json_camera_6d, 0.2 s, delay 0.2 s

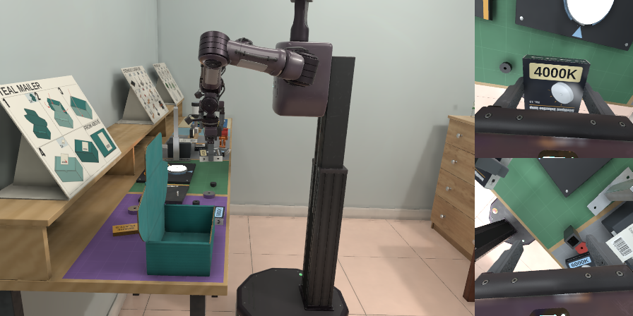R -120 -141 1677, -3 99 16, -83 -12 55, 102. L -111 -16 1499, -2 94 33, -14 -33 93, 88. Base. Camera 504, 3 -96 -28
{"right": {"position": [-0.120, -0.141, 1.677], "rotation": [-0.559, 0.114, -0.822, -0.829, -0.117, 0.547], "gripper": 0.102}, "left": {"position": [-0.111, -0.016, 1.499], "rotation": [-0.990, 0.023, -0.135, -0.136, -0.333, 0.933], "gripper": 0.088}, "base": [0.000, 0.000, 0.000]}

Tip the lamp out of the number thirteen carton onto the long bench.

{"right": {"position": [-0.127, -0.148, 1.641], "rotation": [-0.079, 0.071, -0.994, -0.996, -0.044, 0.076], "gripper": 0.102}, "left": {"position": [-0.126, -0.038, 1.460], "rotation": [-0.863, 0.250, -0.439, -0.505, -0.469, 0.725], "gripper": 0.084}, "base": [0.000, 0.000, 0.000]}
